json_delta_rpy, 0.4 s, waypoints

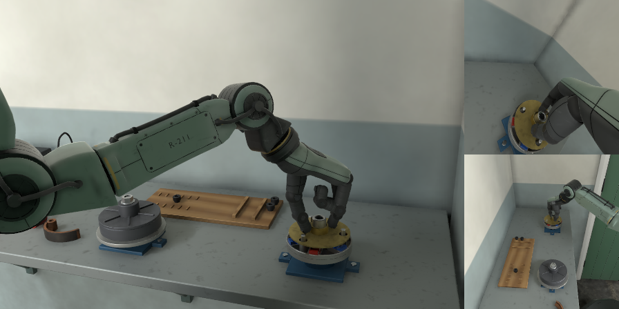R 422 -426 88, 2 -3 -100, 39 -92 3, 17, tips 20 31 149, 21 80 150, 8 54 76, -13 51 67. Base. Camera -351 -447 493, 92 20 -34, 20 -98 -5

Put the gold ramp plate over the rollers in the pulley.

{"arm": {"position": {"x": -0.1, "y": 0.1, "z": 0.1}, "rotation": {"roll": 0.0, "pitch": 0.4, "yaw": -0.1}, "grip": 0.20, "thumb": {"thumb_x": 0.0, "thumb_y": -4.1, "thumb_z": 0.0}, "index": {"index_x": -1.0, "index_y": 4.2, "index_z": 0.0}, "middle": {"middle_x": 0.0, "middle_y": -0.4, "middle_z": 1.5}, "ring": {"ring_x": 0.0, "ring_y": -0.8, "ring_z": 0.5}}, "base": {"forward": -0.6, "left": 0.0, "turn_left": 0.0}}
